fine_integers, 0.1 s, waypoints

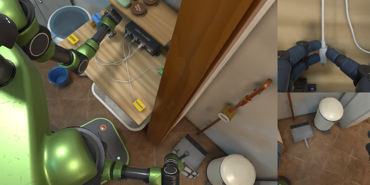R 438 -380 142, 59 -26 -76, 0 -95 32, 126, tips 0 -75 146, 12 74 147, -12 74 147. L 471 528 45, 1 0 -100, -20 98 0, 6, tips 0 11 144, 12 -12 146, -12 -12 146. Base. Camera 180 -324 1271, 19 31 -93, 87 -49 2
43822,-38034,14192,26897,1391,8797,12610,0,-7485,14559,1152,7364,14674,-1151,7364,14673,47060,52847,4501,-3137,31201,19,587,0,1121,14426,1151,-1202,14616,-1152,-1151,14607,0,0,0

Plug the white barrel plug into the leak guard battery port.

43820,-38088,14230,26864,1479,8909,12610,0,-7483,14560,1151,7360,14675,-1152,7360,14675,49112,47210,5681,-3233,31223,19,0,0,-132,13888,1152,8,14105,-1151,-45,14183,-22,16,0
